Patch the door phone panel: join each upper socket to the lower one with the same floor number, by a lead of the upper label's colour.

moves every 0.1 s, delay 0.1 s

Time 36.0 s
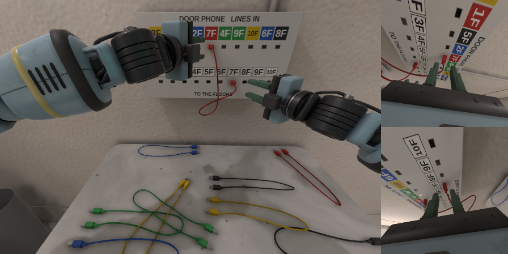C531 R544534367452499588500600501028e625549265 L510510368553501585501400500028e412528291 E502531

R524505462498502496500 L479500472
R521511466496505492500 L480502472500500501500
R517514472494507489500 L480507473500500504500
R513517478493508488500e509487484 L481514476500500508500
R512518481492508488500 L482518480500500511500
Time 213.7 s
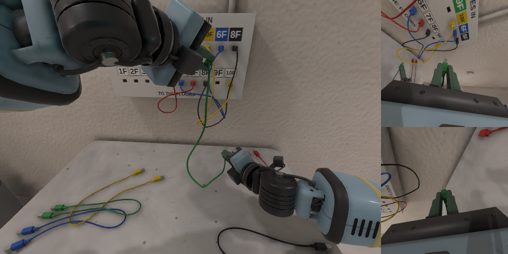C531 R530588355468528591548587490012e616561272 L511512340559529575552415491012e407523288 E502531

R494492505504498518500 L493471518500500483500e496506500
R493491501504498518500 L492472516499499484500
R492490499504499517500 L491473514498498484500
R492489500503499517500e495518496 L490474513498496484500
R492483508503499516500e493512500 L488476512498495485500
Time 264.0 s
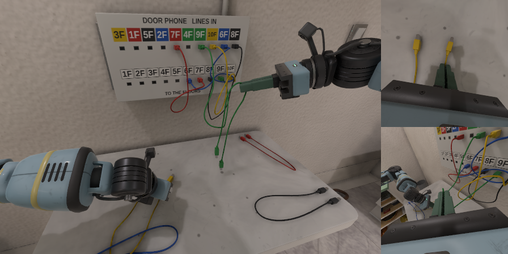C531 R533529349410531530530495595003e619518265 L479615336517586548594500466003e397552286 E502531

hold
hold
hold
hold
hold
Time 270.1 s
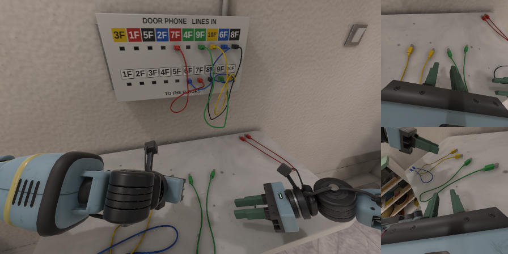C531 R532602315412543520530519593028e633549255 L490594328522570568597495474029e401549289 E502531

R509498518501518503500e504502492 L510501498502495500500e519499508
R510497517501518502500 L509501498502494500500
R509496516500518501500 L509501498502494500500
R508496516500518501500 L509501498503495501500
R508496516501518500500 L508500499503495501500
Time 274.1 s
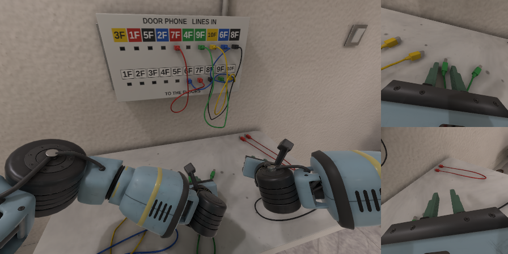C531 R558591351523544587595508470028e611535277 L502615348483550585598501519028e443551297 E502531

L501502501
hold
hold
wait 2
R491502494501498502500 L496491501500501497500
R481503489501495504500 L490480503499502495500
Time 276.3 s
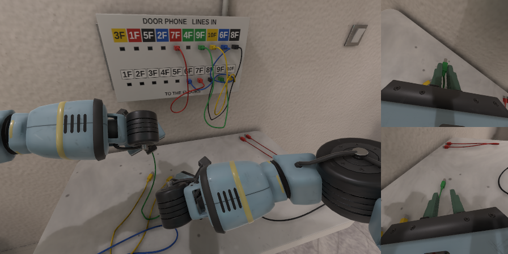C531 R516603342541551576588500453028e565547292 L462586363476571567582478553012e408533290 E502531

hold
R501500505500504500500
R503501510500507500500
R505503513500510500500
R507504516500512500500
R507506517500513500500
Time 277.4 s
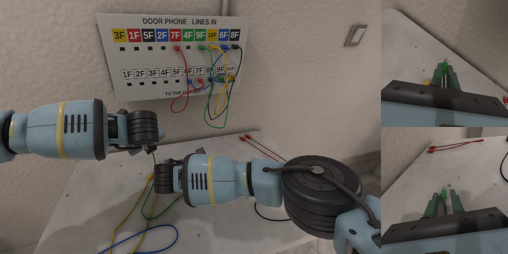C531 R521609356564551558567500426028e551556291 L462586363476571567582478553012e408533290 E502531

R502510503
R501506502
hold
R500503500499500500500
hold
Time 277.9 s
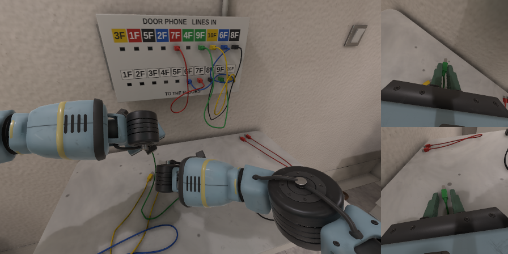C531 R522614358567550555564501423028e548560290 L462586363476571567582478553012e408533291 E502531

hold
R500502500500500500472
hold
hold
hold
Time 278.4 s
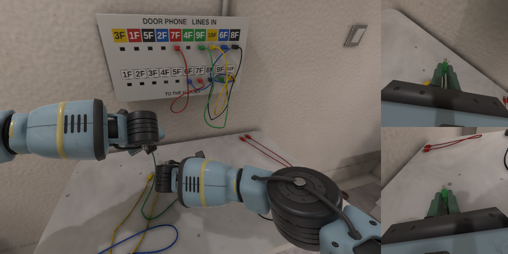C531 R522614358567549555563501423013e547560290 L462586363476571567582478553012e408533291 E502531

hold
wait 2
R502491498500499502500 L500496498502503497500
R503481496501497503500 L500491496504507494500
R504470493504495505500e530473507 L500487495505510492500
R504465489505493506500 L500485494505512491500
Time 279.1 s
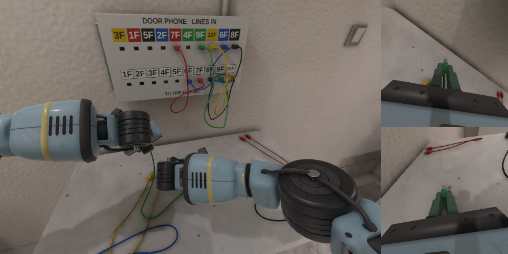C531 R523608356563551558566504425012e551557291 L462584362485569571584471546012e404533289 E502531

R506463488505493507500 L499484493506512490500
R506463487506492508500 L499483493506513489500
R506463487506492509500 L500485493504513489500
R506463487505492509500e521488499 L500485493503513489500e475501481
R506464487505492509500e535477493 L500484494503513489500
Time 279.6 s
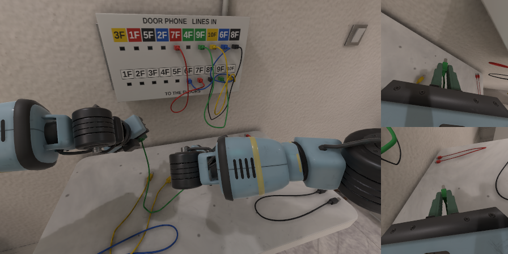C531 R526588349546552572574522437012e572543292 L462575358516562576584451523012e387535279 E502531

R507465487505491509500 L500484494503513489500
R507465487505491510500 L499485493502513489500
R506465487504492510500 L499485494501513489500
R506465487504492510500 L500485494500513489500
R506465486503491510500 L500485494500512488500
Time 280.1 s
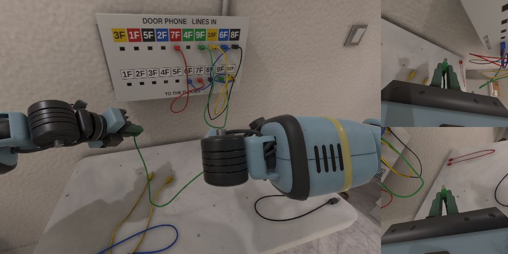C531 R529568342524551583578541452012e590533287 L462567355547553571575433501012e376536269 E502531

R507465486503491510500 L500484494500512488500
R507466487503492510500 L499485494499513489500
R506465487503492511500e530490480 L499485495498513489500
R506465486502492511500 L500485495497513489500
R506465486502492511500 L500486494497513489500
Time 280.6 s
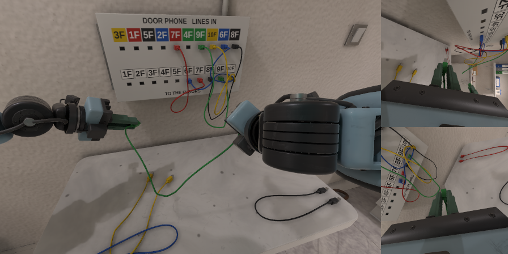C531 R533549334499548587574559468012e608527277 L462558352572542555557419488012e371539263 E502531

R506466487501492511500 L500485494497513490500
R507466487501491511500 L500486494496514490500e504512506
R507467487501491511500 L501486494495514490500
R505471488500493510500 L501487494496511491500
R504478491500495507500 L501490496496509493500
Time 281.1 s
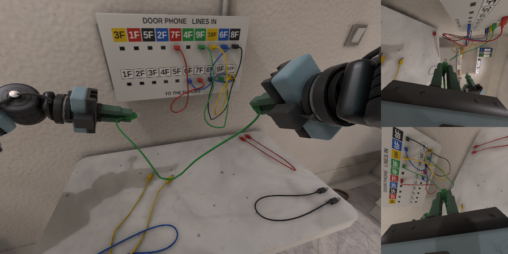C531 R536532327478545587566572479012e622526265 L462551349589531535538409483012e372546265 E502531

R502488496500497504500 L500495498
R501496499
hold
hold
hold
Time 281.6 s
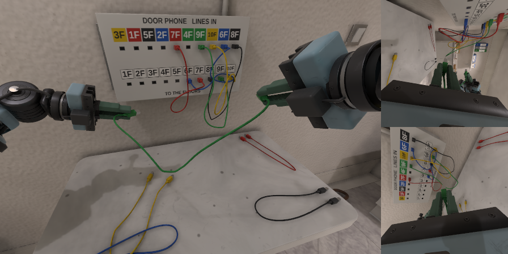C531 R537526324471543585562577483012e625526262 L462548348593526527531406483012e373548267 E502531

L500500500
B501499503
B506497516
B512494534
B517492548
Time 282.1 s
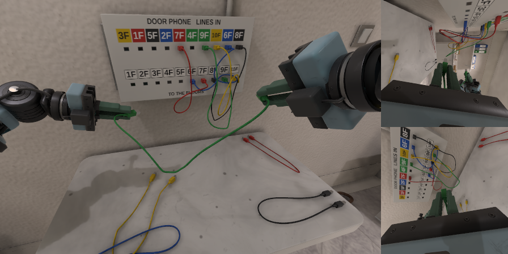C531 R537526324471543585562577483012e626526260 L462548348593526527531407483012e374548268 E502531

B518491552
B516492544
B510495529
hold
hold
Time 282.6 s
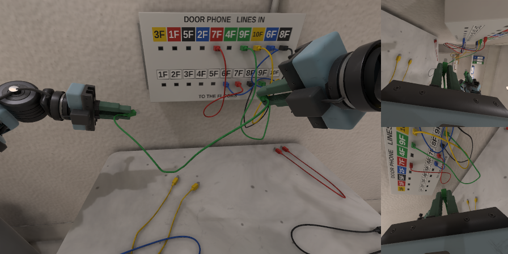C531 R537526324471543585562577482012e625526261 L462548348593526527531406484012e373548267 E502531

hold
hold
hold
hold
hold
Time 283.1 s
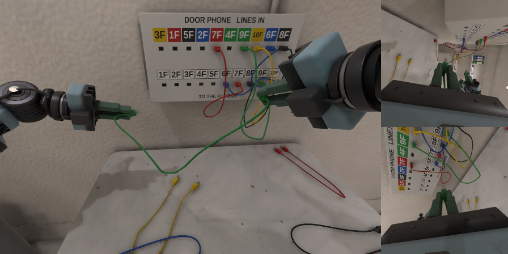C531 R537526324471543585562577482012e625526262 L462548348593526527531406483012e373548267 E502531

hold
R501496504500499503500 L508500497500497497500
R501491508501499506500 L517500493500494493500
R502485513502498510500 L524500491501490490500
R501478519502497514500 L528499492502488488500
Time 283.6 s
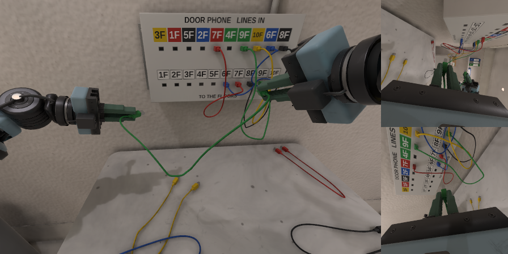C531 R537523326467540585557581484012e625527261 L467548346592520533526405485012e373549266 E502531

R500473523503497515500 L530498494502487487500
R498469523504497515500 L531495498501486488500
R495466523505497515500 L529492504501486489500
R493463522506497514500 L526489509501486490500e518464519
R493463521505497514500e490496509 L525489513500485492500e523460522
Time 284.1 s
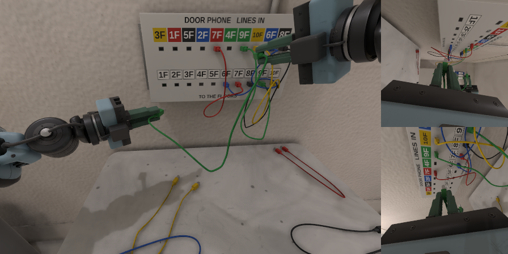C531 R536507339453524585533594493012e625530263 L483546345583499555508401487012e374545267 E502531

R495462520505497515500 L523488515499483494500e530459522
R499464518504497515500 L522487507498482496500e532460519
R502469518502497515500 L521489498496481497500e533463516
R500478526501498513500 L521491487495482497500e535466514
R496491535501499510500 L521493480495483497500
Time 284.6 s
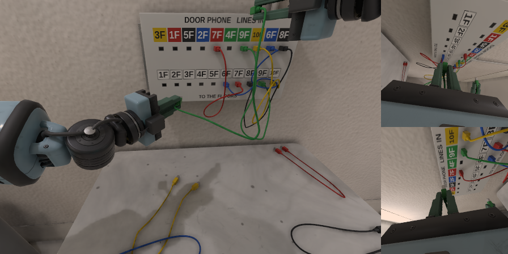C531 R535488350444504583507600500012e620529268 L496540348562495579502400493012e389524278 E502531

R494511536501499506500 L521495493495484498500
R495528530 L522495514495487498500
R496540522 L522497532497493499500e536495514
R496543514 L518499543e528503512
R497537510 L514499543e521507510
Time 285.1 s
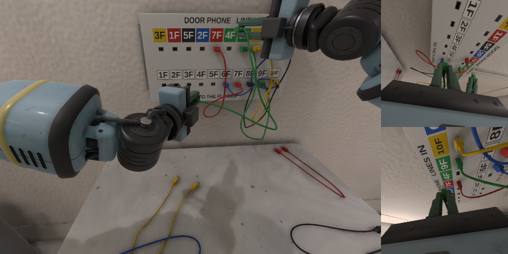C531 R532499365443499582500600501012e613536275 L507538353543500590500400500012e410515286 E502531

R498526510 L510499535e517507508
R499513507 L507499524
L504499515
R500501500 L502499508
hold
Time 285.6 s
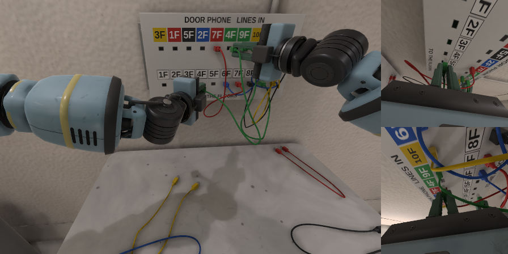C531 R531509369443499582500600501012e613542276 L512537367543500590500400500012e418517289 E502531

hold
hold
hold
hold
hold
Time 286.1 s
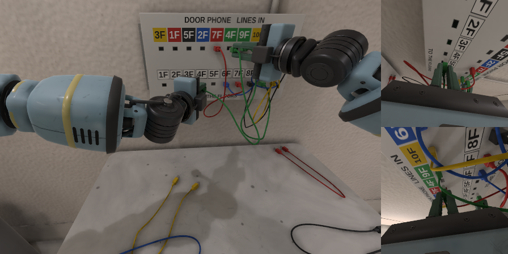C531 R531509369443499582500600501012e613543276 L512537368543500590500400500012e419518290 E502531

R500499504 L499501504
R500499508500501499500 L499502509499501501500
R499499510 L499502510
R499500509 L499501509
R499500507 L500500508
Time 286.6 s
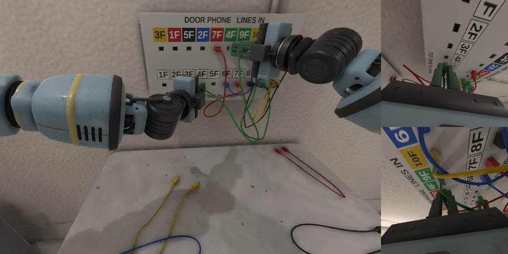C531 R531508372444500583501600501012e612542277 L512538371544501590501400501012e419518290 E502531

R500500507 L500499506
R500500506 L499499505
R500500505 L499500505
hold
hold
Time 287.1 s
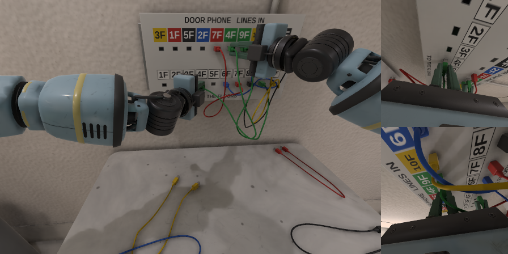C531 R531509375443500582501600500012e610541278 L512537374544501590501400501012e420519291 E502531

hold
hold
hold
hold
R500499503 L499501510
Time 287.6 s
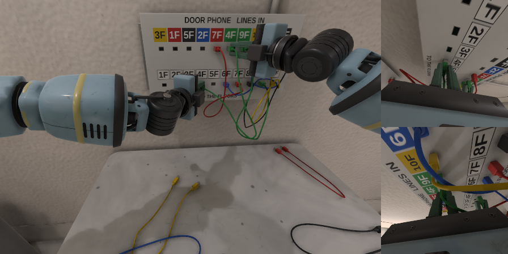C531 R531509375443500582501600500012e610541278 L512537374544501590501400501012e420519291 E502531

R500499504 L499501516
R500499505 L498501516e507501502
R500499507 L498501517
R500499510 L498501514
R500499513
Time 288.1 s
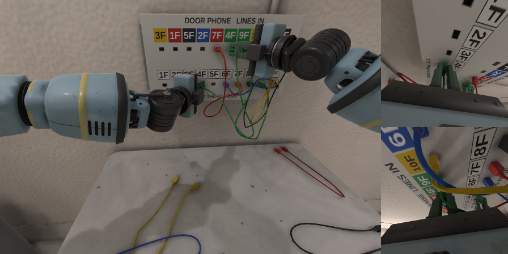C531 R531509377444501583501600500012e609540280 L512537377546501589501400501012e421520292 E502531

R500499515 L499501509
R500499516 L499501505
R500499513
L500501505
R501500509
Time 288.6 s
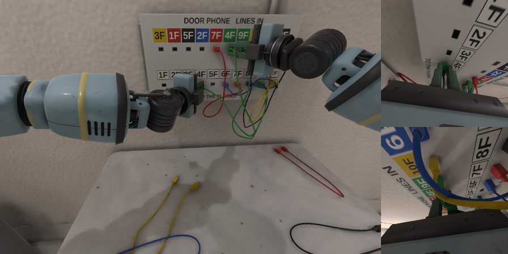C531 R530508378442501582501600500012e607540280 L511537377545501589501400501012e421520292 E502531

R501499505
R501499504 L499501505
hold
hold
hold
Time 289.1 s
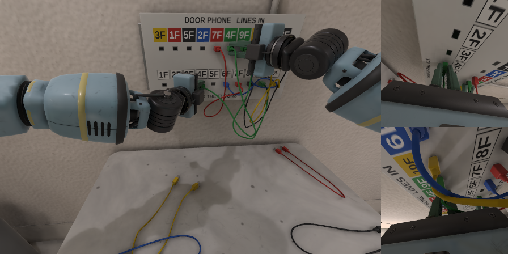C531 R531508378443501582501600500012e608540280 L512537377545501589501400501012e421520291 E502531

hold
R501499501 L499501501
R501499498 L499501498
R501499497 L500501497
hold
hold
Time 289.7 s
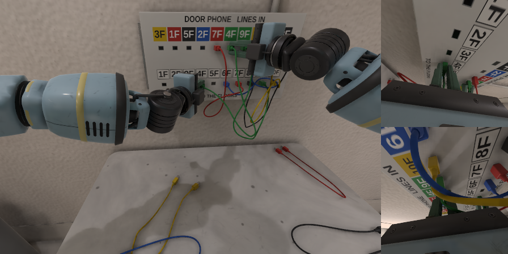C531 R531508377444500583501600501012e608540279 L512537376544501590501400500012e421519290 E502531

R501499498500500500516 L499501498500500500516
hold
hold
hold
R500501500 L500500500
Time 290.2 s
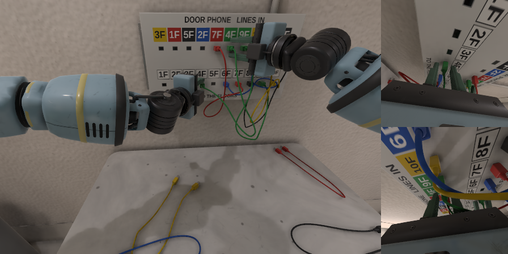C531 R531508377444500583501600501028e609540279 L512537376544501590501400500028e420520291 E502531

R501501499 L499500499
R507500491 L495500490
R516499479 L489500477e482493493
R516499477 L488499475e482492492
R508499487 L494498486
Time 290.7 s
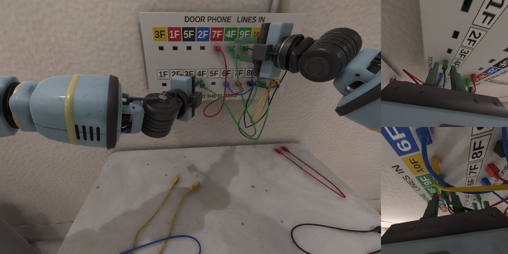C531 R534508372444500583501600500028e613541276 L509538371544501590501400501028e417519289 E502531

R501502498
L500501502
hold
hold
hold
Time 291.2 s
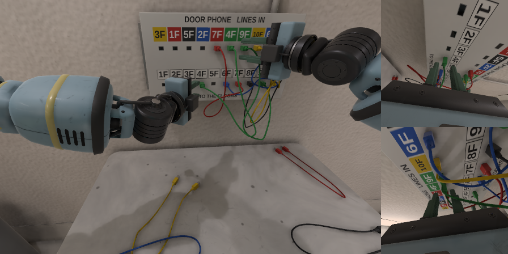C531 R536508369444500583501600500028e616542274 L507538367544501590501400501028e414517288 E502531

hold
hold
hold
hold
hold
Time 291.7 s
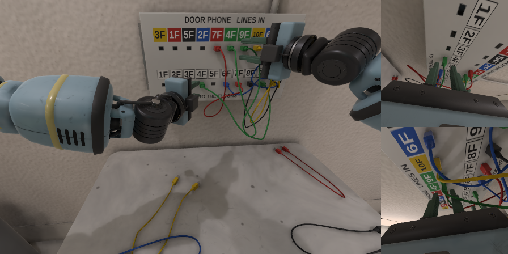C531 R536508369444500583501600500028e616542274 L507538367544501590501400500028e414517288 E502531

hold
hold
hold
R501486497 L495500492
R503472494 L490500484
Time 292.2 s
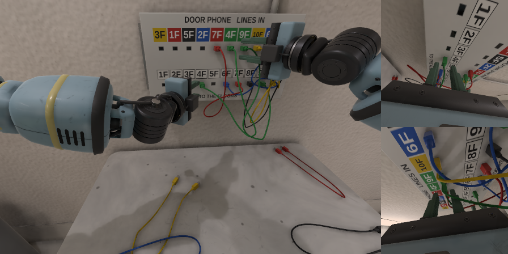C531 R536508369444500583501600500028e616542274 L507538367544501590501400501028e414517288 E502531

R504459488e500474496 L485499476e490499495
R505457484499500499500 L483499471e478495489
R507467478498503496500 L482500469e476494487
R506485474497506492500 L484502469500501501500
R504504474495508489500 L490510474502504503500
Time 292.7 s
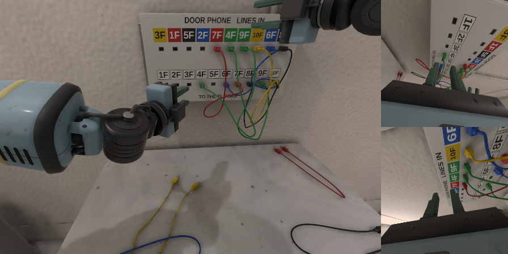C531 R539490360446504584505600498028e617530271 L499538353545501590501400500028e404516283 E502531

R503516477493510487500 L496518481503507504500
R502522479492510487500 L500523487504509505500
R503524479492510487500 L502524490505510506500e491516500
R503525479492510487500 L504524491505510506500e491515500
R502525479491509487500 L504523492506510505500e492519501
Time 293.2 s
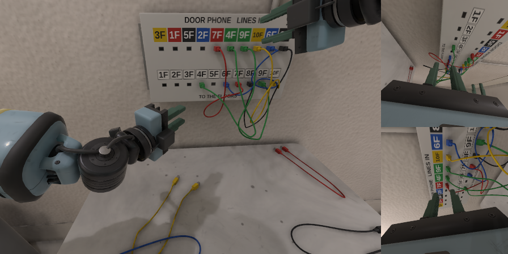C531 R541499348466526590526595483028e619524267 L497548343557499582509401492028e395522281 E502531

R501527479489509487500 L504524493506510505500e492520501
R502527479489509488500 L504525494506510505500e493520501
R502527479489508489500 L505524495506509505500
R502528479488508489500 L506524495506509505500
R502529479487508489500 L506525495507509505500
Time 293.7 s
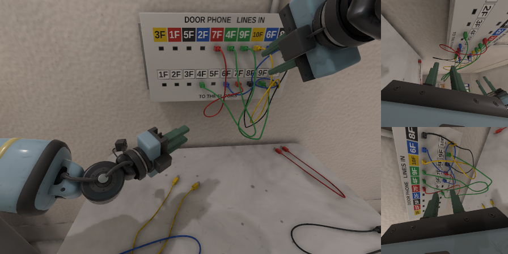C531 R542512337487546588541583462028e616517267 L500560340570497571516403480028e392532282 E502531

R502530479486508490500e488490505 L505525495507509504500
R502530478485507490500e488489504 L505525494507510504500
R502529478486507491500 L505524495507510503500
R502526482488506493500 L504522496506508503500
R501520487490504495500 L504517497505506502500e501512501
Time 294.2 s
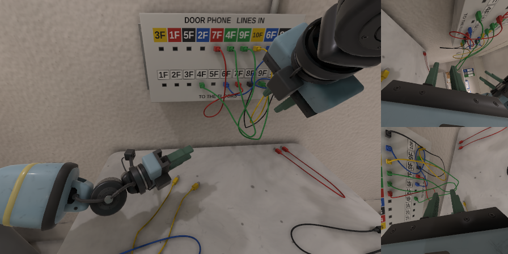C531 R543530325511568572547560436028e611513269 L503575337583494556518408464028e390545282 E502531

R501511492494502498500 L503508498
L501503499
hold
hold
hold
hold
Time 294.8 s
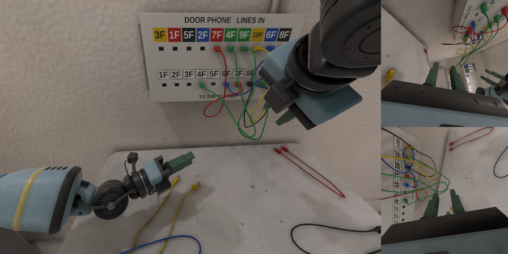C531 R544534322515573567547554430028e609513271 L503578336585493552517410460028e391549283 E502531

L500499500
hold
L500499500
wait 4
B500497500
B501493501
B502488502
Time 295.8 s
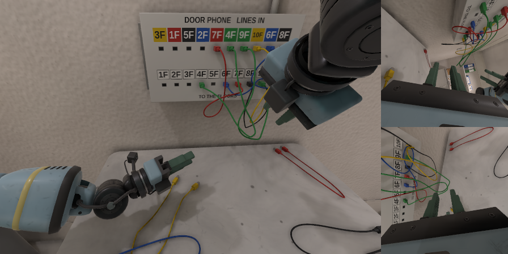C531 R544534322515573567547554430028e609513271 L504578336585493552517410460028e391549283 E502531

B502485503
B503482504
B504478504
B504475505
B504473505
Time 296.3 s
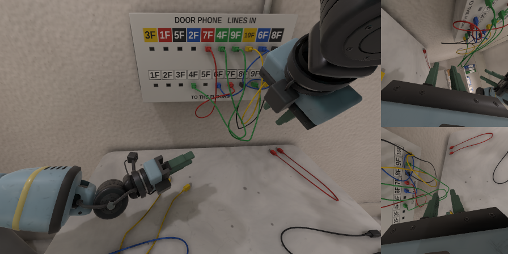C531 R544534322515573567547554430028e609513271 L504578336585493552517410460028e391549283 E502531

B504470506
B505468506
B505466507
R501501501 B506465507
B506463507
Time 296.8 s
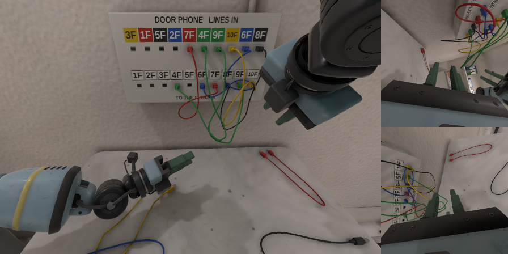C531 R543534322515573567547554430028e607513270 L503578336585493552517410460028e389549283 E502531

B506462507
B506462507
B506462507
B506462508
B506463508
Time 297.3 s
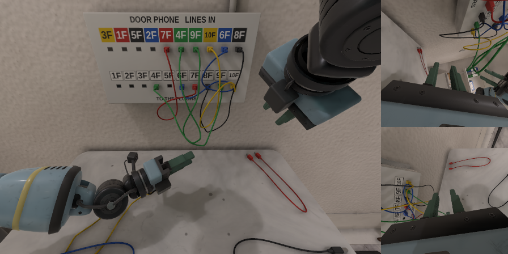C531 R544534322515573567547554430028e607513270 L503578336585493552517410460028e389549283 E502531

B505464507
B505465506
B505467506
B505469506
B505471506
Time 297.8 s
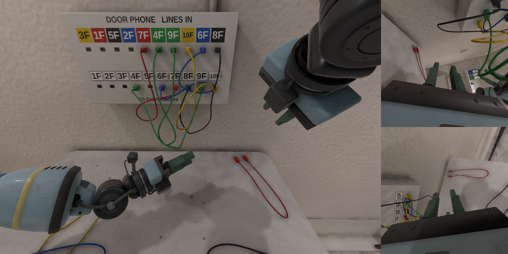C531 R543534322515573567547554430028e607513270 L503578336585493552517410460028e389549283 E502531

L500500500 B504475505
B503478504
B503480504
B503483503
B502487502
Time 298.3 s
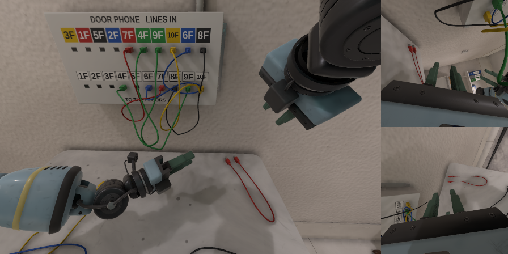C531 R543534322515573567547554430028e609513271 L504578336585493552517410460028e391549283 E502531

B501491502
B501495502
hold
hold
hold
